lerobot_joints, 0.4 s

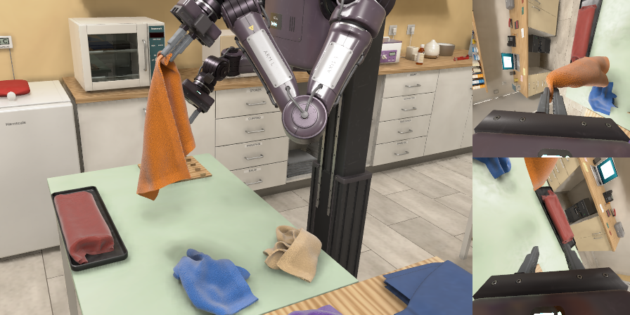R joints -46 -7 25 138 -46 -37 -45, 346 -242 1058, 70 17 -70, 71 -35 62, 50. L joints 32 11 -44 133 -4 -115 -41, 457 30 1309, 71 0 -71, -71 0 -71, 6. Torso joints 941. Base. Camera 793 1031 1482, -42 -82 -38, -89 45 2
{"right_j1.pos": -46.1, "right_j2.pos": -7.2, "right_j3.pos": 24.7, "right_j4.pos": 137.6, "right_j5.pos": -45.9, "right_j6.pos": -37.4, "right_j7.pos": -44.7, "right_grip.pos": 45, "left_j1.pos": 31.5, "left_j2.pos": 11.0, "left_j3.pos": -44.2, "left_j4.pos": 132.5, "left_j5.pos": -4.2, "left_j6.pos": -115.3, "left_j7.pos": -40.8, "left_grip.pos": 6, "t1.pos": 941.1, "forward.pos": 0.0, "left.pos": 0.0, "turn_left.pos": 0.0}

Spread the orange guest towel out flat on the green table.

{"right_j1.pos": -46.1, "right_j2.pos": -7.2, "right_j3.pos": 24.7, "right_j4.pos": 137.6, "right_j5.pos": -45.9, "right_j6.pos": -37.5, "right_j7.pos": -44.7, "right_grip.pos": 45, "left_j1.pos": 31.5, "left_j2.pos": 11.1, "left_j3.pos": -44.3, "left_j4.pos": 132.6, "left_j5.pos": -4.3, "left_j6.pos": -115.2, "left_j7.pos": -40.7, "left_grip.pos": 6, "t1.pos": 941.1, "forward.pos": 0.0, "left.pos": -0.1, "turn_left.pos": 0.0}
